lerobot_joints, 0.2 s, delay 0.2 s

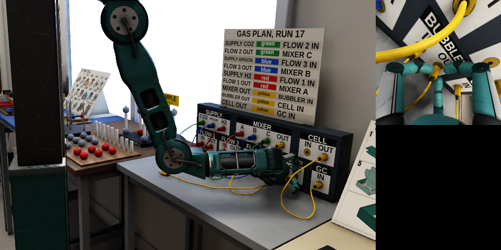R joints 12 14 78 59 -79 7, 624 57 50, 87 33 -35, 45 -82 34, 24, tips 0 -20 136, 17 10 136, -18 10 137. Torso joints 725. Base. Camera -50 -882 456, 31 93 -22, 95 -31 3
{"j1.pos": 11.8, "j2.pos": 14.4, "j3.pos": 78.3, "j4.pos": 59.4, "j5.pos": -79.2, "j6.pos": 6.9, "grip.pos": 16, "thumb_x.pos": 0.0, "thumb_y.pos": -20.4, "thumb_z.pos": 136.2, "index_x.pos": 17.3, "index_y.pos": 10.0, "index_z.pos": 136.4, "middle_x.pos": -17.6, "middle_y.pos": 10.2, "middle_z.pos": 136.7, "t1.pos": 724.7, "forward.pos": 0.0, "left.pos": 0.0, "turn_left.pos": 0.0}

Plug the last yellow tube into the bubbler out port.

{"j1.pos": 13.3, "j2.pos": 12.5, "j3.pos": 69.7, "j4.pos": 70.1, "j5.pos": -71.6, "j6.pos": -16.0, "grip.pos": 17, "thumb_x.pos": 0.0, "thumb_y.pos": -21.3, "thumb_z.pos": 136.5, "index_x.pos": 17.5, "index_y.pos": 10.5, "index_z.pos": 136.1, "middle_x.pos": -18.0, "middle_y.pos": 10.1, "middle_z.pos": 136.7, "t1.pos": 724.6, "forward.pos": 0.1, "left.pos": 0.0, "turn_left.pos": 0.0}
